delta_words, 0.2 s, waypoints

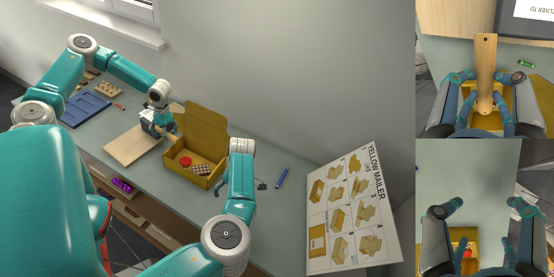R 111 747 473, 0 100 0, -98 0 -18, 99, tips 0 -56 123, 57 0 124, 0 56 123, -56 0 123. L -155 763 765, 0 100 1, -18 -1 98, 40, tips 0 27 123, 26 0 123, 0 -26 124, -28 0 123. Base. Camera 1699, 2 72 70, 100 -3 0

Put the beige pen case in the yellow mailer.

R left 1 open 1t500500500i500500500m500500500r500500500 L right 54 down 1 near 34 tipaway 0 close 15t500485493i473500487m500528486r528499487 B500500500
